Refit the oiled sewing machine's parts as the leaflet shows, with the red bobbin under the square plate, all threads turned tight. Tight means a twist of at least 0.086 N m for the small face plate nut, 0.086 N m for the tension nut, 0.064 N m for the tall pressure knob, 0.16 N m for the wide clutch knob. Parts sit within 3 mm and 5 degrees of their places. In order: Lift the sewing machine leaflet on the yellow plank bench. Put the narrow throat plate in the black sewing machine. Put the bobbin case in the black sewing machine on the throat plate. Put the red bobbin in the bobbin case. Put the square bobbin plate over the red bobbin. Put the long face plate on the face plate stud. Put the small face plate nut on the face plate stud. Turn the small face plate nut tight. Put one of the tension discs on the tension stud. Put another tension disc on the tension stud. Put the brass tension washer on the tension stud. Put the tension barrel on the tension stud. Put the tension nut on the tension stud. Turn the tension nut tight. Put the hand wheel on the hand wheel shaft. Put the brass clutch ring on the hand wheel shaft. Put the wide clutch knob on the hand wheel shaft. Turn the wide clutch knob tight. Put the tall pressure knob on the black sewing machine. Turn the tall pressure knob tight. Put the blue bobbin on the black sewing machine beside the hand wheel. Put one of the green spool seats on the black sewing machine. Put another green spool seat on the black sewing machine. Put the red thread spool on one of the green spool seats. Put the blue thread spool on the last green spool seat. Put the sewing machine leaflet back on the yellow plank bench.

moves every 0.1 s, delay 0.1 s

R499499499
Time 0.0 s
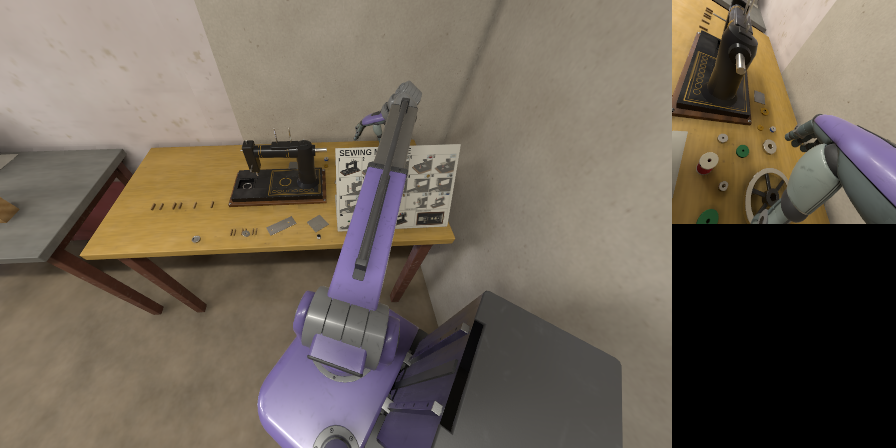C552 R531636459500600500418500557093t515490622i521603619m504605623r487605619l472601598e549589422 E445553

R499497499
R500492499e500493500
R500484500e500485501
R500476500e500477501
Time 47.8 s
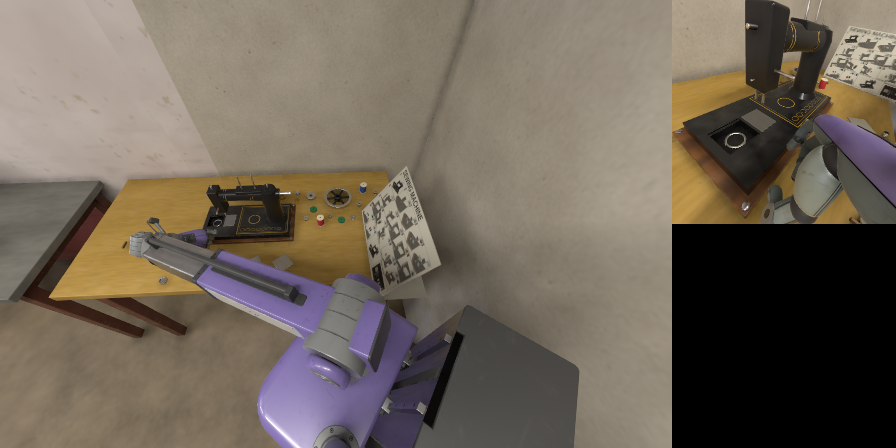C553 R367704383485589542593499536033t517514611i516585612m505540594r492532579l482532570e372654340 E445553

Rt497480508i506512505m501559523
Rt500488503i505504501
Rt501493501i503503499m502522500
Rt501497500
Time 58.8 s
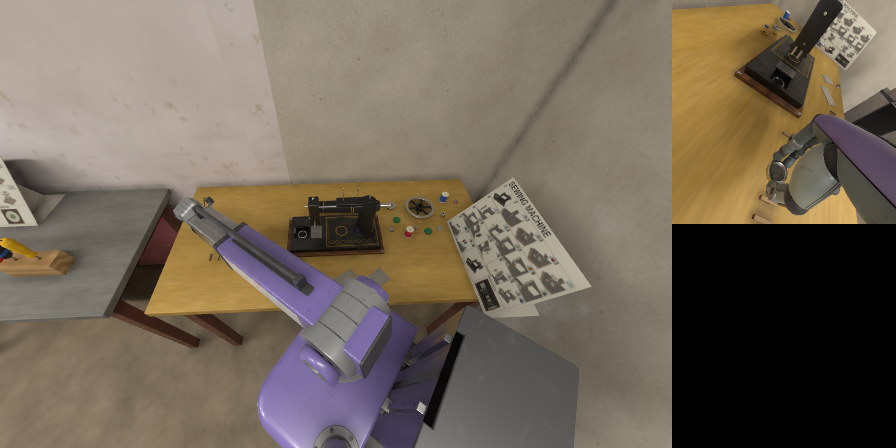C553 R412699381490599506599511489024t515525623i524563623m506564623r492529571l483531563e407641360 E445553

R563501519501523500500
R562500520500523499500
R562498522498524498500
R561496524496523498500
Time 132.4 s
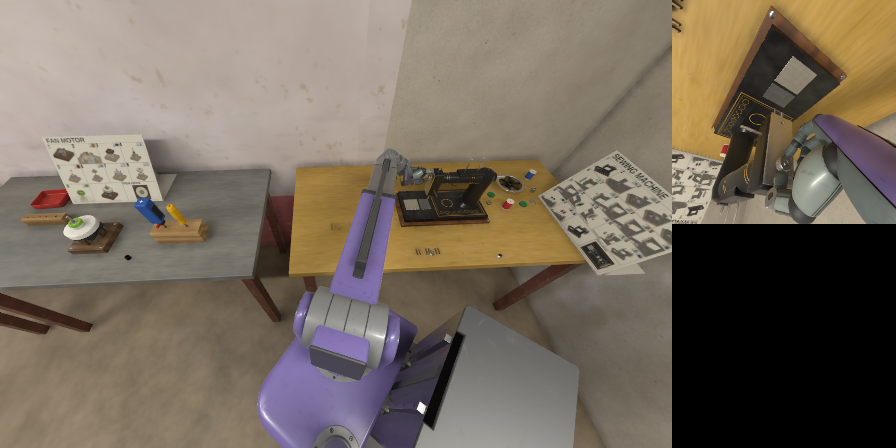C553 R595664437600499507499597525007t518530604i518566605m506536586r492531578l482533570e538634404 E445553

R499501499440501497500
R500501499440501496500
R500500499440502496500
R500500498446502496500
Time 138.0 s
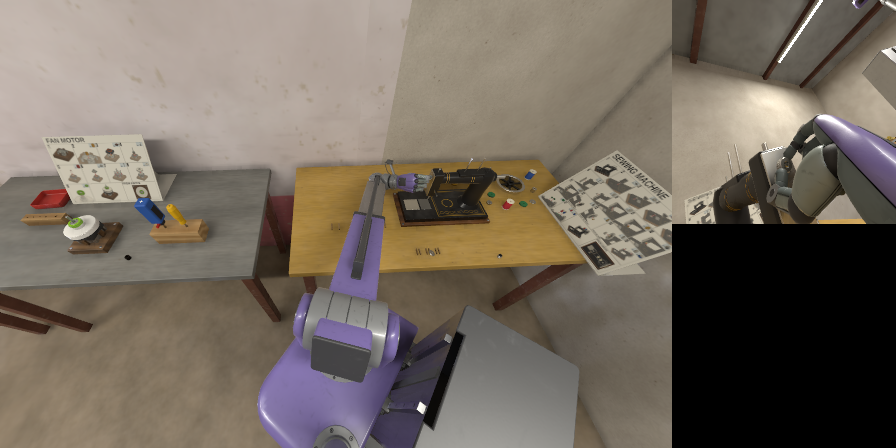C553 R595665436600500506505431428000t518533604i518562605m507533570r491529564l482530556e538676429 E445553

R500498498443500496500t500496501i499503500
R500498498441500496500t500496501
R499497499440500496500t500496500
R499497499440499497500t500499499m500500502r499500501l500500502
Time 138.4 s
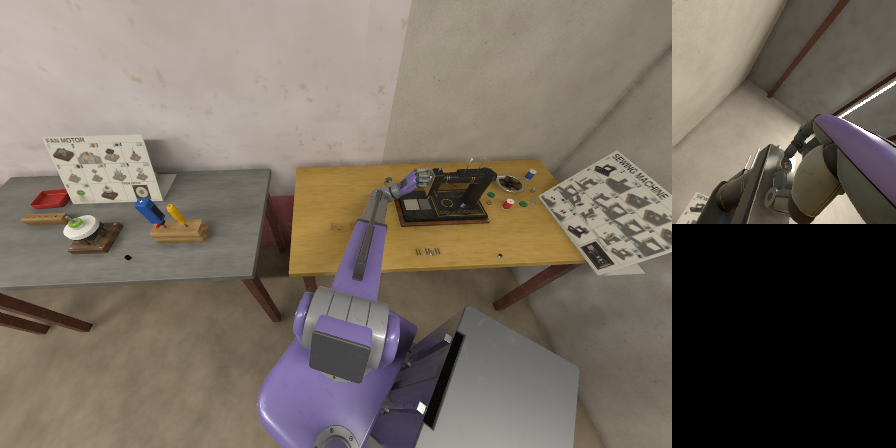C553 R595665436600500505500400495005t518529605i518565605m507533570r493529564l483530556e539681412 E445553

R499498499440499497500t500501499m500501508r499501505l500500506
R499499500441499497500m499502509r499501506l500499507
R499499500441499497500l500501508
R500498500441499497500m499503505r500501503l500501505
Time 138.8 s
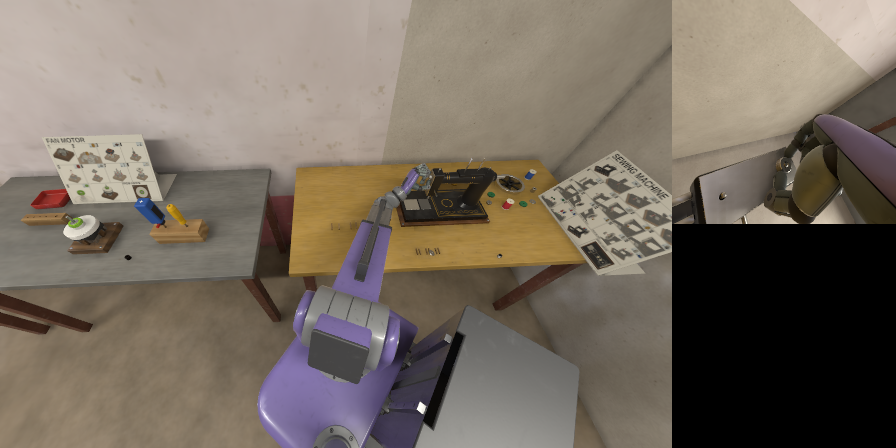C553 R595664436600500505497428569006t518529604i518565605m507534578r492530570l482530562e539673392 E445553

R499498500443499497500m500501503r500501503
R499499501445499498500m500501503r500501503l500501502
R499499501449499498500i500501501m500501502r500501503l500501502
R499498501453499498500m500501503r500501503l500501502
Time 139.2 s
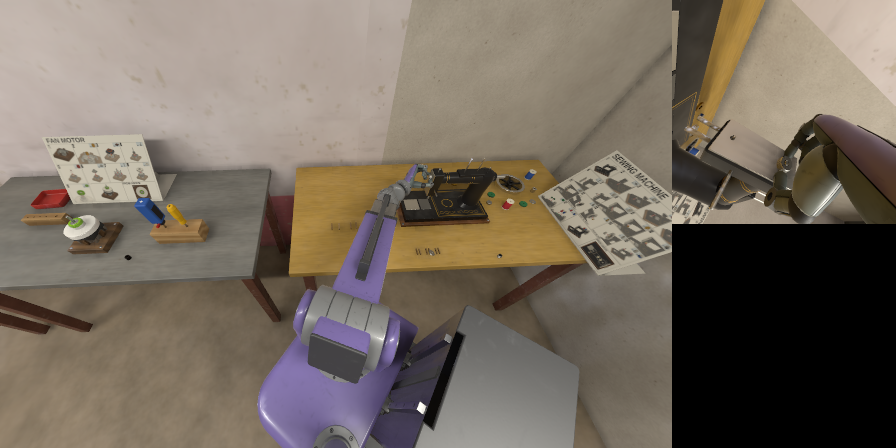C553 R595664436600499505495495600006t518529604i518565604m506536582r492531574l482531566e539656384 E445553

R499498501455500498500r500500503l500501504
R499499501455500498500
R499501501453500499500m500500501
R499501501450500498500m500500501
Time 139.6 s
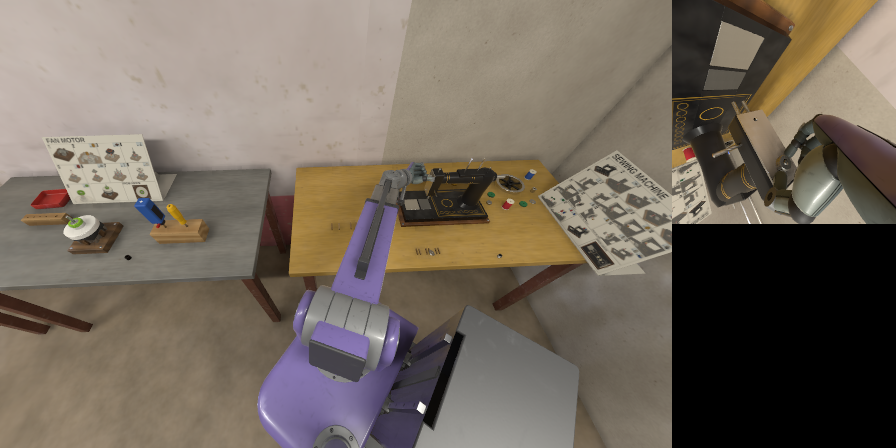C553 R595664437600499505496554584007t518529604i518566605m506536584r492531578l482532569e538642388 E445553

R499501501446500498500m500500501
R499501500441500498500m500500501
R499501500440501498500i500499500m500500501
R500501500439501497500m500500501
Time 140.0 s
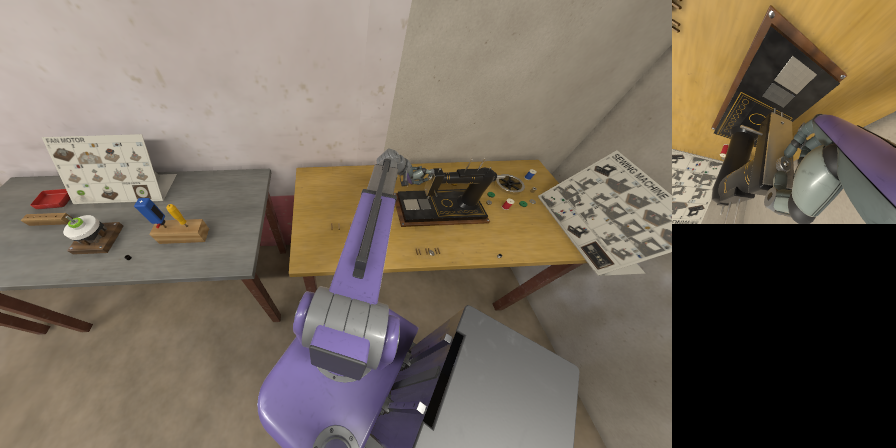C553 R595664437600500507499597525007t518529604i518566605m506536585r492531578l482532570e538634404 E445553

R500501499440501496500m500500501l500500501
R500501498440501496500
R500500498441501496500
R500500499445502496500
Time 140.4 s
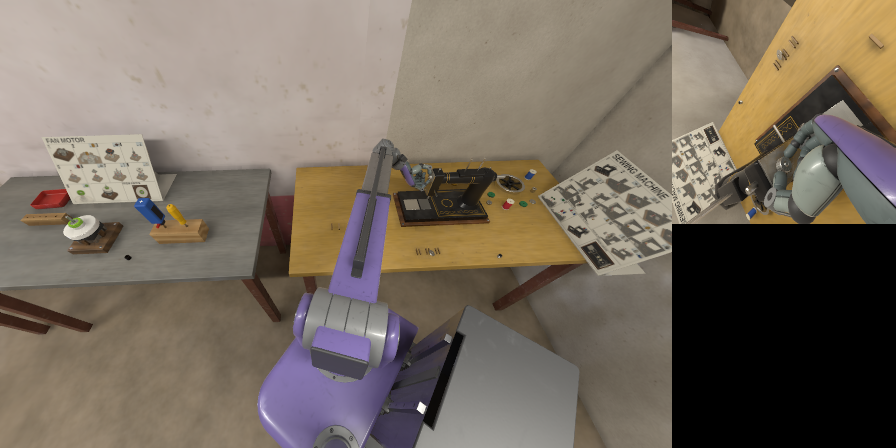C553 R595665437600500507504585448007t518529604i518566605m506536586r492531578l482532570e538638425 E445553

R499500499455502496500
R499500498470501497500
R499499498485501498500
hold
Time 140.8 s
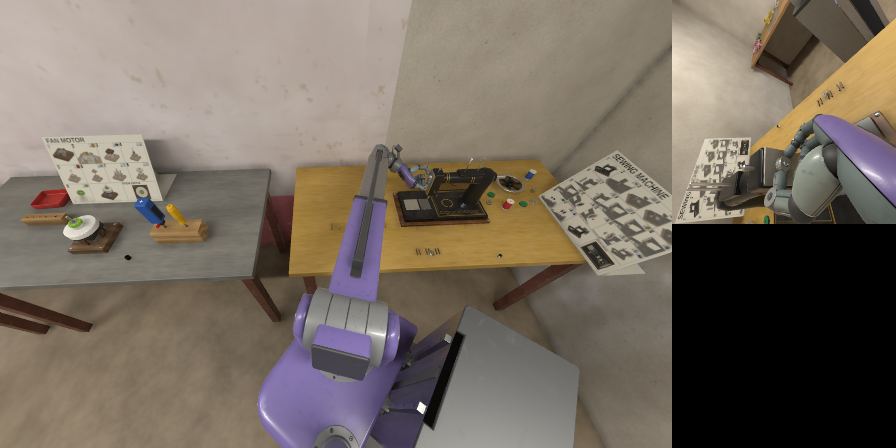C553 R595665437600501506505545411007t518529604i518566605m506536586r492531578l482532570e538650436 E445553

hold
R500500499
R500500499500500500500
hold
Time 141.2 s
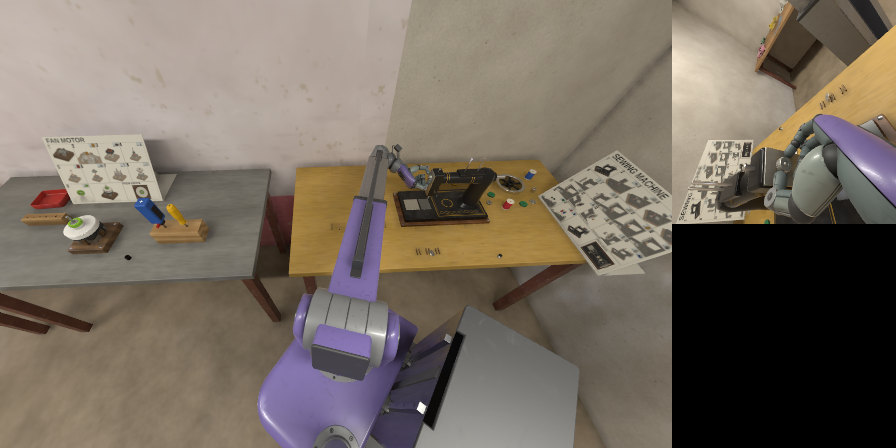C553 R595665437600500506505544410007t518529604i518566605m506536586r492531578l482532570e538651437 E445553

Rt499504500i500496499
Rt499505500i500495499
R499499499501500500500i501495499
Rt500501500i500499500
R499498499502500500500t501502498i501496498m500500499r500500498l501500499
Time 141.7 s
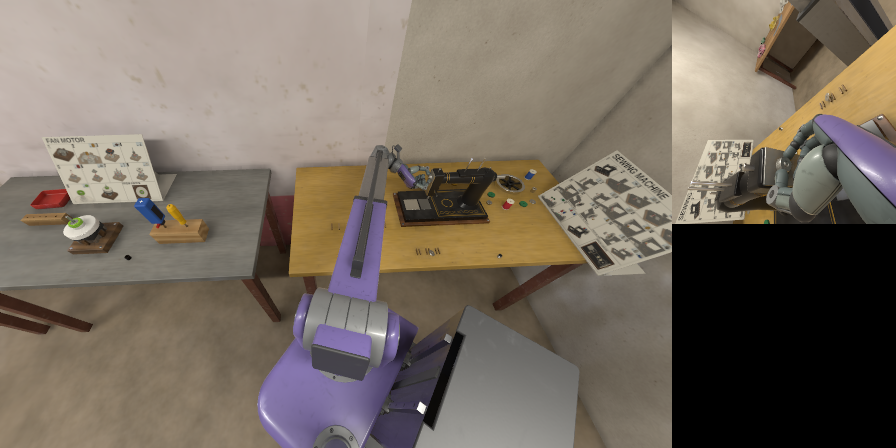C553 R595666437600500506505544410002t517532605i518562605m506536586r492531578l482532570e538651436 E445553

R500499500503500500500t501506496i501492495m500498496r500499496l501499497
R500499500508500500500t501509495i502489494l502499496
R499499500515500501500i502490494m500498496r500499496l502499496
R499498500529500501500t501510495i502489494m500498496r500499496l502500496
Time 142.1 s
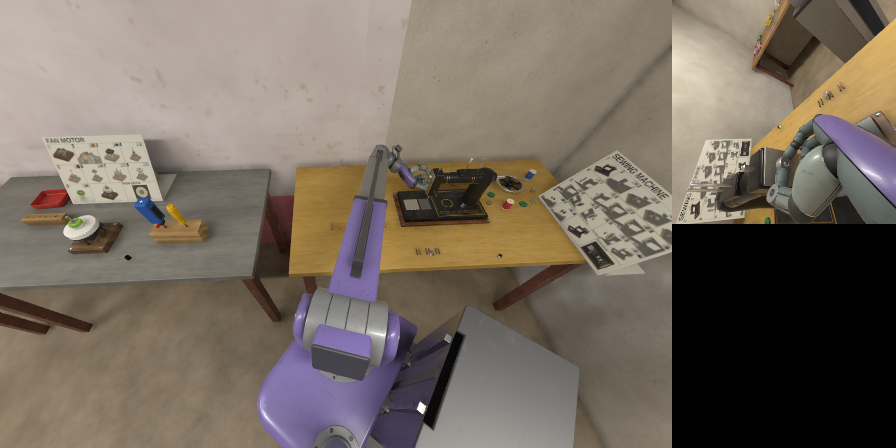C553 R595666437600500506505549413000t518533603i518561604m507535583r492530575l482531567e538650436 E445553

R499497500545500502500m500499496r500499496l501499496
R499497500558500503500m500499496r500499496l501499496
R499497500563499504500m500499496r500499496l501499496
R499497499564499504500m500499496r500499496
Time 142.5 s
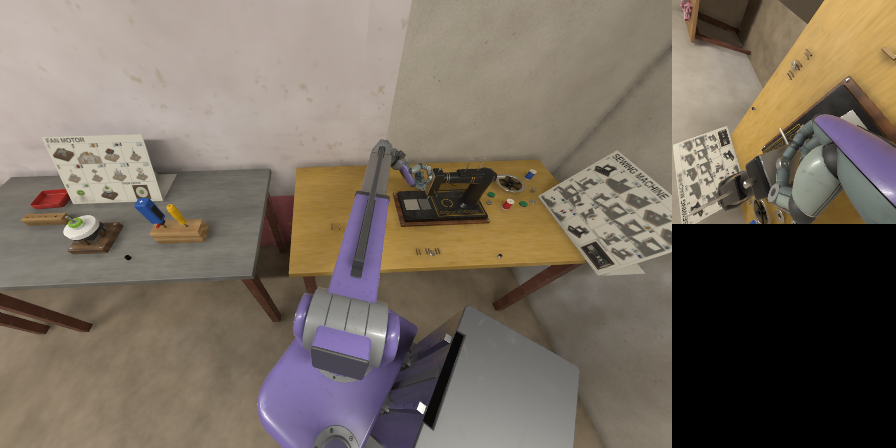C553 R595665437600499505504587451000t517534604i518561604m507533579r492529571l484530562e538639427 E445553

R500497499565499504500m500499496r500499496
R500497499564499504500m500499496r500499496l500501499
R500498498563499504500
R500498498559499503500m500500497r500500497l500501499
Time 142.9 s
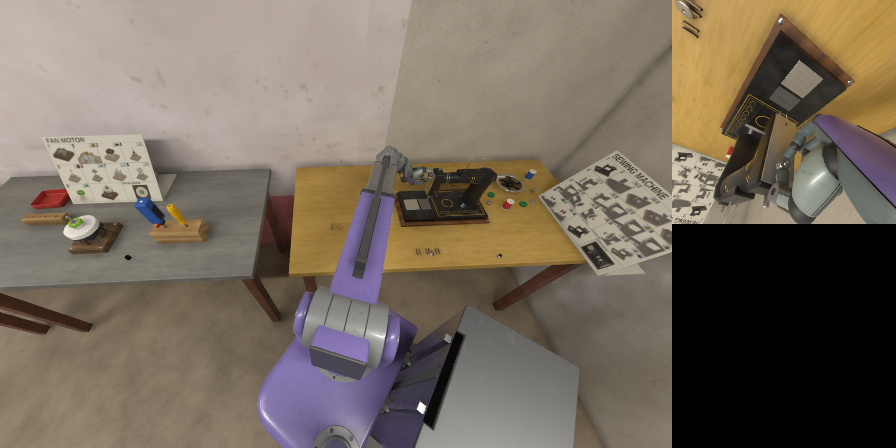C553 R595664437600499505499593536000t517534604i518561604m507532573r492528567l484530558e538634405 E445553

R500498498553499503500
R500498498547498502500
R500499498544499502500
R500500498543499502500m500501499r499501498
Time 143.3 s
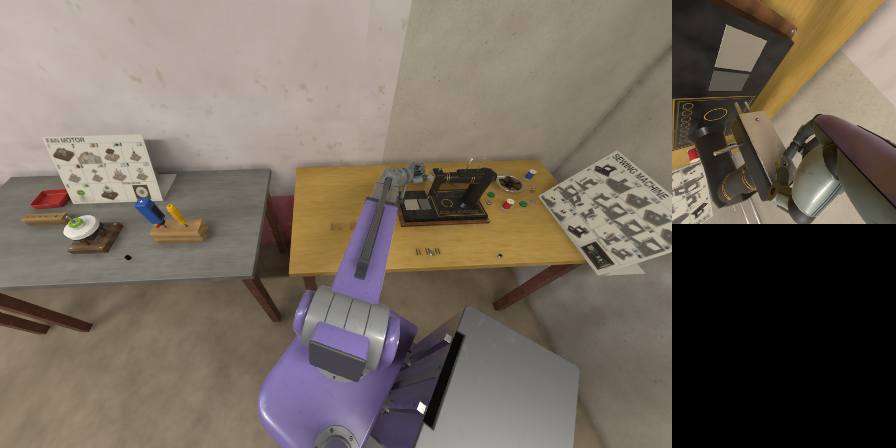C553 R595664437600500504496544590000t518534604i518561604m507532571r492528565l483531557e539642388 E445553

R500500499544499501500
R500500499549499501500
R500500499556499502500
R500500499560499502500
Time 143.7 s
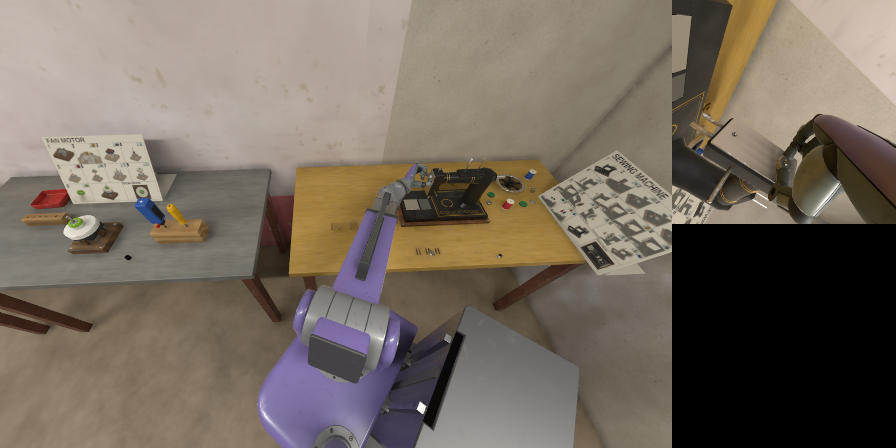C553 R595664436600501505496485599000t517534604i518561604m507533570r492529565l483531557e539655384 E445553

R500500499563500502500
R500500500565500502500
R500500500565501502500
R500500500565501502500
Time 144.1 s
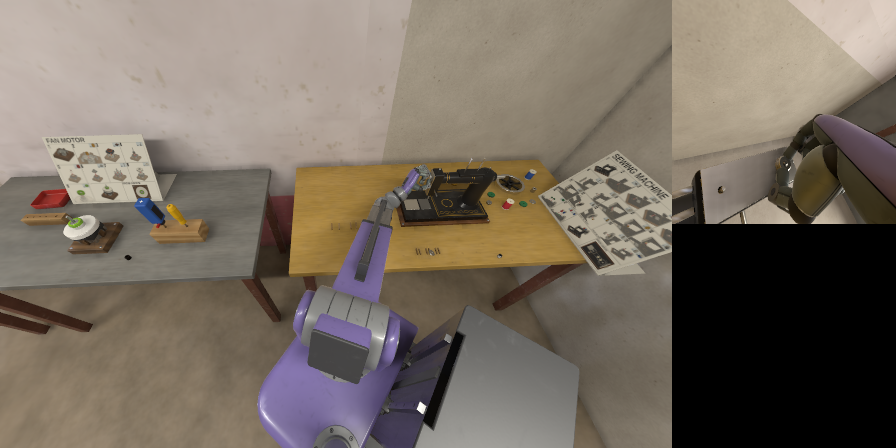C553 R595664436600502506498417556000t517534604i518561604m507533570r492529565l483531557e539673393 E445553

R500500500564501502500
R500500500565502502500
R500499500564502503500
R499499501557502503500
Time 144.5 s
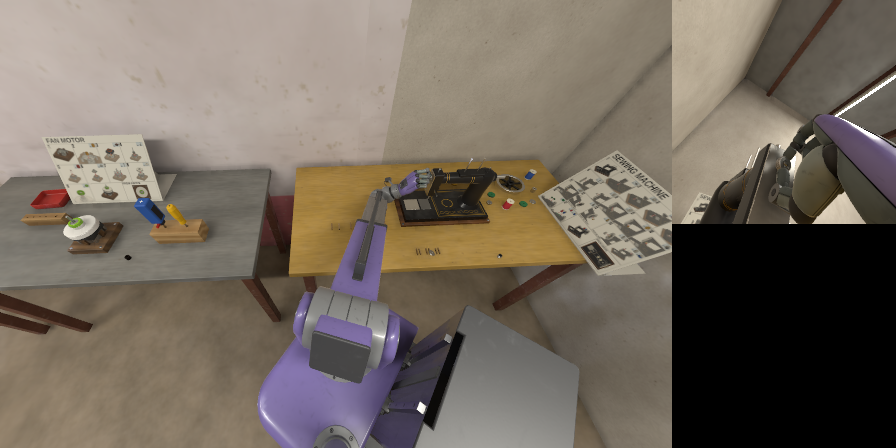C553 R595665436600501507503404472000t517534604i519560604m507533570r492529565l483531557e539681414 E445553

R499499500546502502500
R499499500529502501500
hold
hold
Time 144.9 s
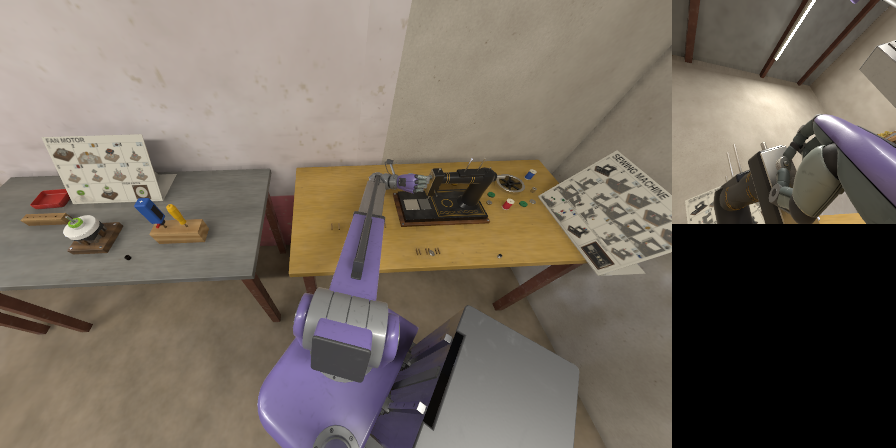C553 R595665436600500506505440420000t516534604i519561604m507533570r492529565l483531557e539676430 E445553

R499498499501500500500
hold
hold
R500498499499501500500t503507496i502493496
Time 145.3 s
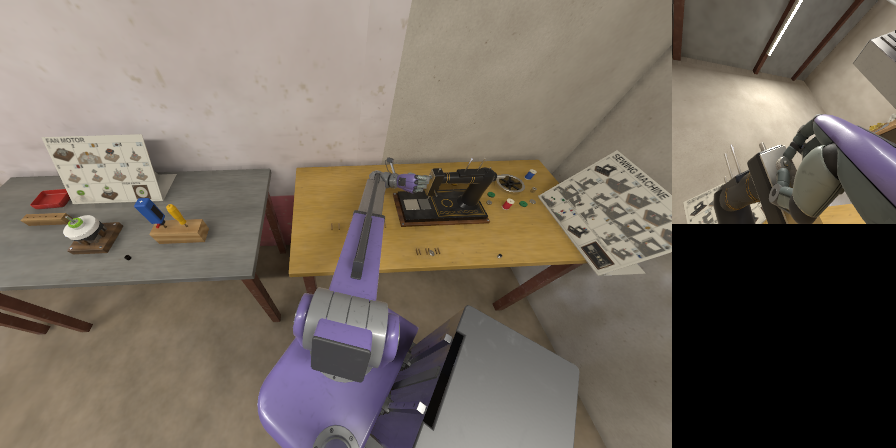C553 R596667433600500507506443418000t516534604i519561604m507533570r492529565l483531557e540676427 E445553

R500498499498501500500t501502499i501498499r500500499
R500498499493500500500t500499500i500501500r500500501
R500498499484500499500r499500500
R500498498467500498500t500499500i499500500r500500499
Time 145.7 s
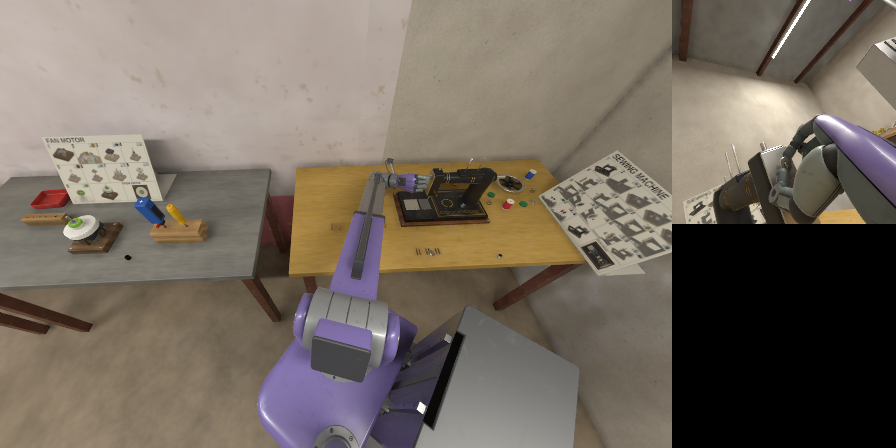C553 R595665436600500506505438422000t516533604i519562605m507533570r492529566l483531557e539676430 E445553

R500498498452500497500t500499500i499501500r500500499
R500497498444500497500t500496501i499503500
R500498498441500497500t500495501
R499498499440500497500t500496500i500503500
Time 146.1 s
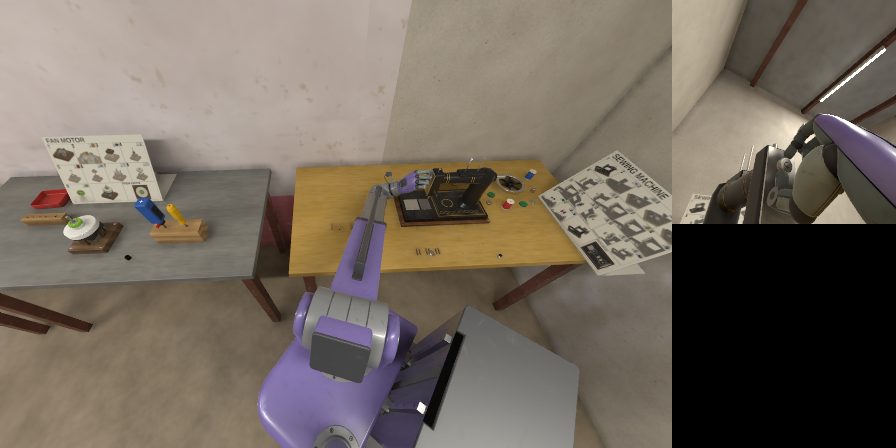C553 R595665436600500505502403475003t516530605i518564605m507533570r492529566l483531557e539681417 E445553

R499498499440499496500t500499499
R500498499441499496500t500501499m500500501r500501500l500500501
R500498499441499497500t500502499m500501507r500500503l500499504
R499498500440499498500r500500503
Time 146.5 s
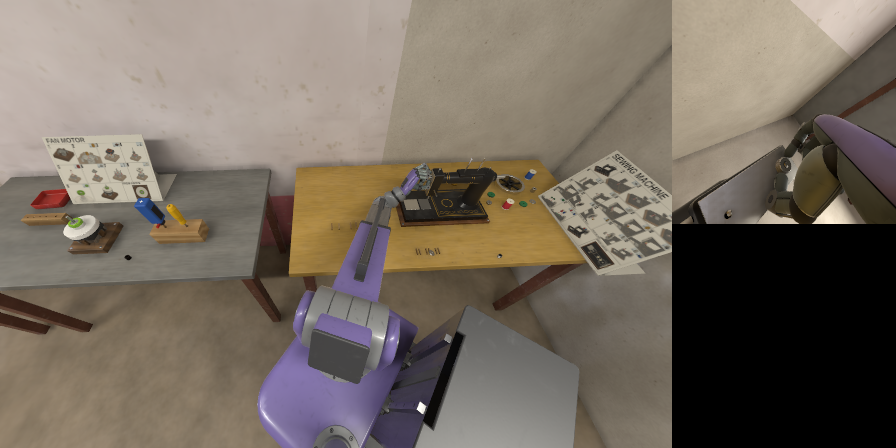C553 R595664436600499505497415552006t516528604i518566605m507533571r492529566l483531557e539676397 E445553

R499498500440499498500r500500503
R499499500443499498500i499500501r500501502l500501502
R500499501446499498500m500500502r500501502l500500502
R500499501450499498500l500500502
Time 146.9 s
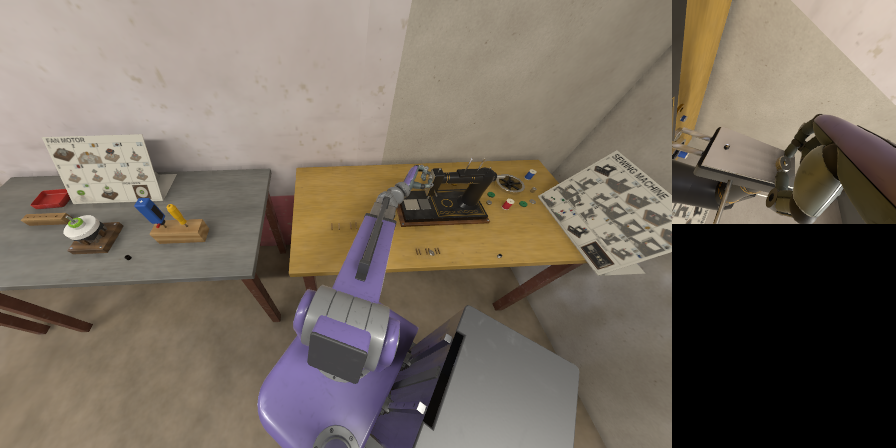C553 R595664436600499505495478597005t516530604i518566605m507534577r492529570l483530561e539660384 E445553

R500499501453499498500l500501502
R500499501455500498500
R500499501454500498500
R500500501453500498500l500500501
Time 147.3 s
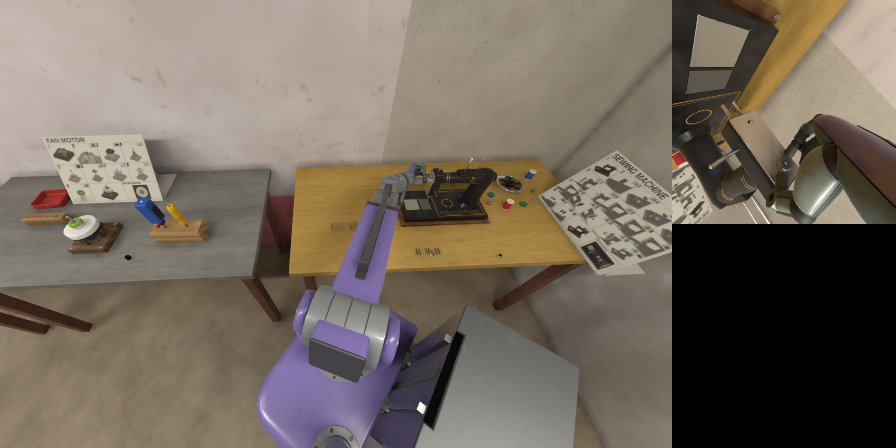C553 R595664437600499505496540591005t516530604i518566605m507533578r492530571l483531563e539645386 E445553

R500501501450500498500
R500501501445501498500
R500501500441501498500
R500501500440501498500
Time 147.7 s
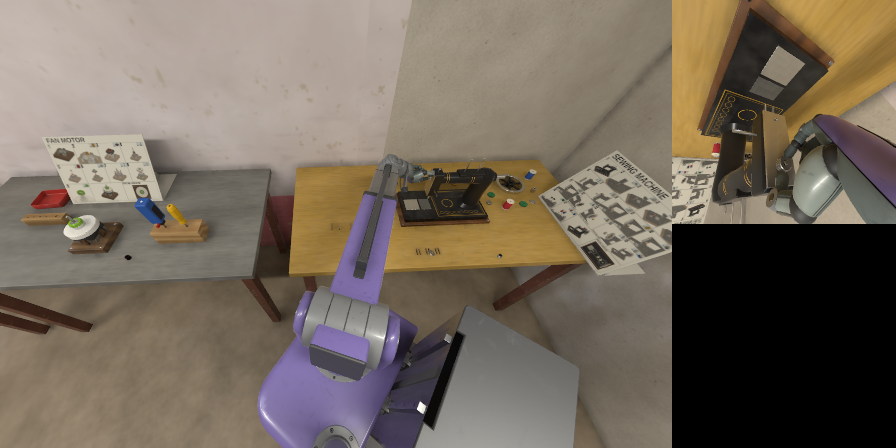C553 R595664437600499506498590544005t516530604i518566605m507533578r492530572l482531564e539635399 E445553

R500501499440501497500
R500501499440501496500
R500500499440501496500
R500500498440502496500
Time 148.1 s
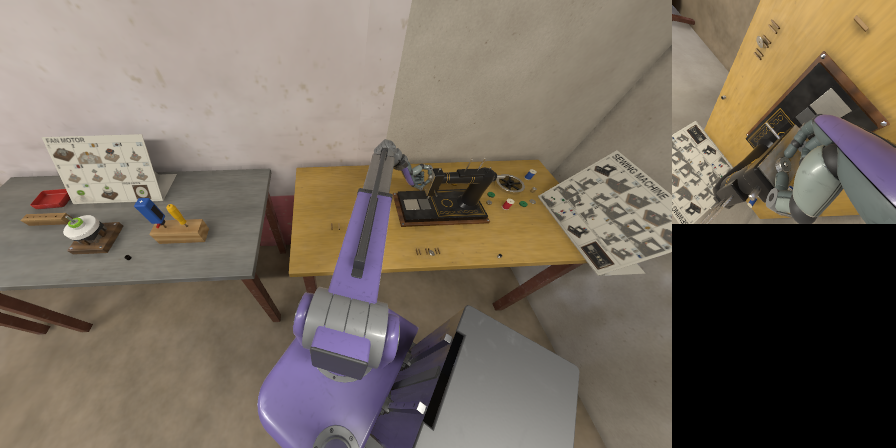C553 R595665437600500508502594466005t516530604i518566605m507533578r492530572l482531564e538635420 E445553

R500499498445502496500
R500500498454502496500
R500499499469501497500
R500499499485501498500
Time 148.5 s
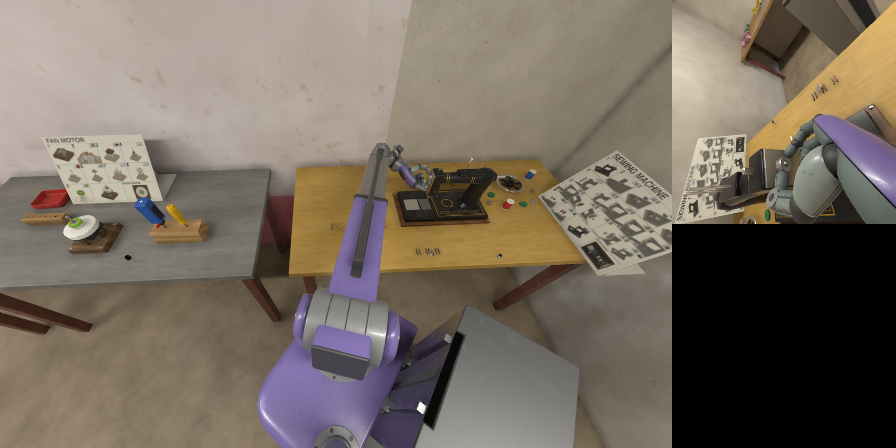C553 R595666437600501506505551414005t516530604i518566605m507533578r492530572l482531564e538647435 E445553

hold
hold
hold
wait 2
R500499498
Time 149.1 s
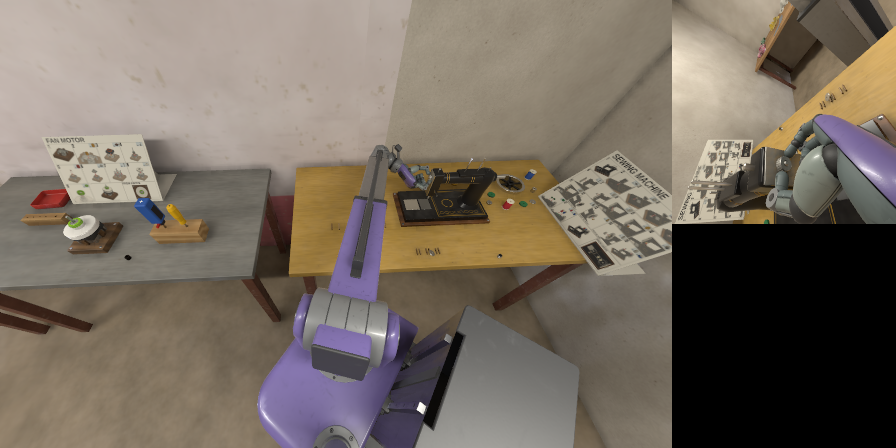C553 R595665437600500506505544410005t516530604i518566605m507533578r492530572l482531564e538651437 E445553

hold
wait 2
Rt501501500i500498499m499503509r499502506l500502507
Rt501505500i501495499
R500499499501500500500
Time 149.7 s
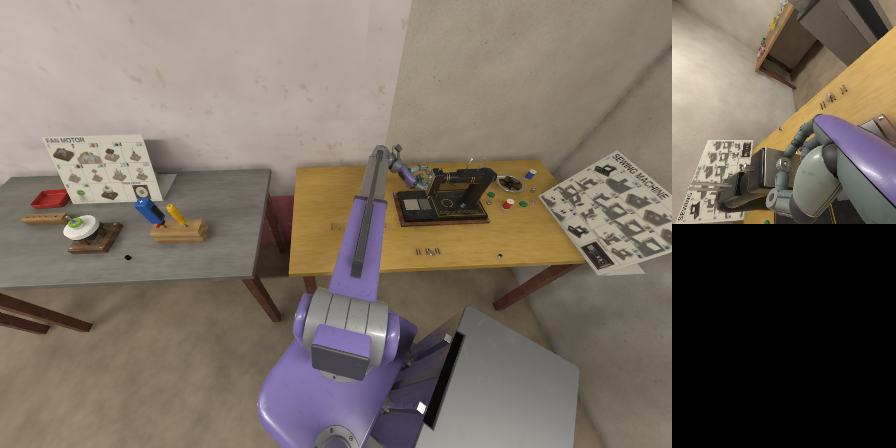C553 R595665437600500506505544410005t517530604i518566605m507534580r492530573l482531565e538651436 E445553

R500499499502500500500i501495499m500501502r500500501
R500499499503500500500t501500499i500499499l500500501
R500499499505500500500t501504497i501495497m500499497r500499497l501499499
R499498500511500500500t501508495i501492495m500498496r500499496l501499496
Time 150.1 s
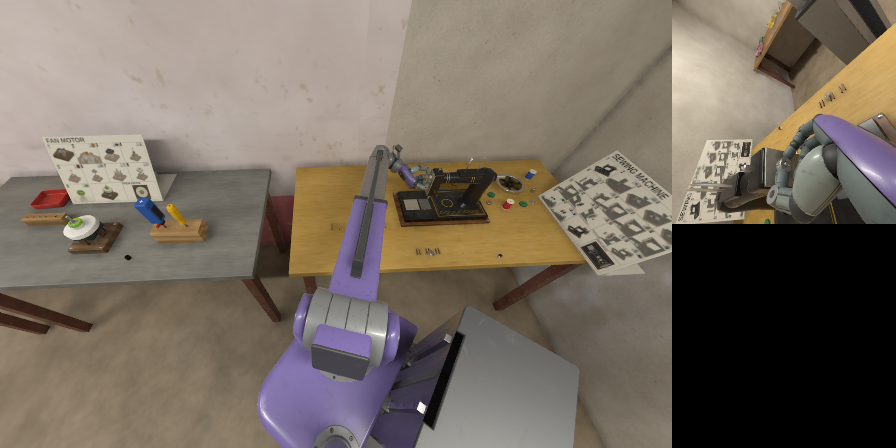C553 R595665437600500506505546411002t517532604i519562604m506536587r491532578l482532570e539650436 E445553

R499498500520500501500t501509496i502491495m500498496r500499496l502499496
R499498500537500502500t501510496i502490495m500498496r500499496l502499496
R499498500553499503500t500507497i501493497m500498496r500499496l502500496
R499498500562499503500t500505498m501499496r500499496l501499496
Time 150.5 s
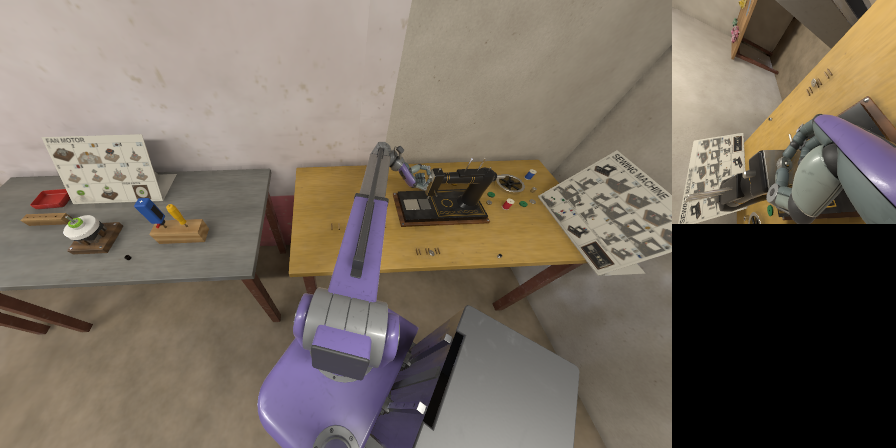C553 R595665437600500506504568427000t518533603i519561604m506534582r492531574l483531565e538644433 E445553

R500498500563499504500t500506497m501499496r500499496l501499496
R500498500563500504500t501507496i502491496m500499496r500499496l500500497
R500497499565499504500t500509495i502490495m500499496r500499496l500500498
R500497499564499504500i502489494m500499496r500499496l500500498
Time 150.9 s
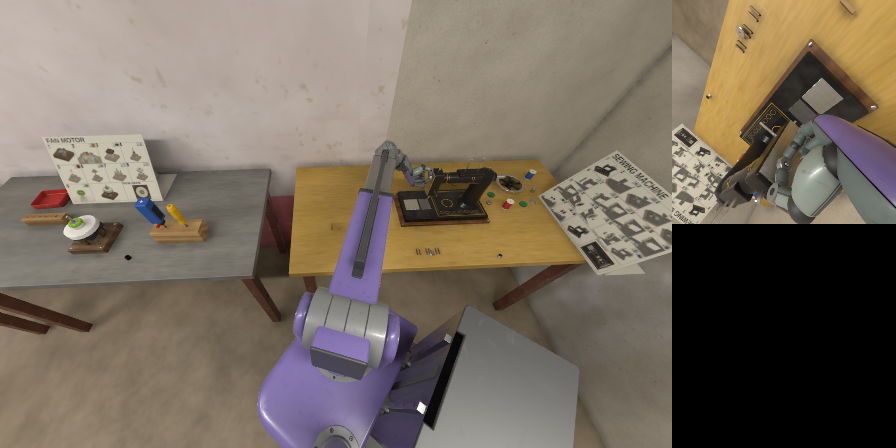C553 R595665437600499505501600503000t518534604i519561604m507532577r492529570l484530560e539634414 E445553

R500497499562499503500m500500496r500500496l500501498
R500497499557499503500r500500496
R500497498549498502500m500500497
R500498498545499502500t500509495m500501498r500500497
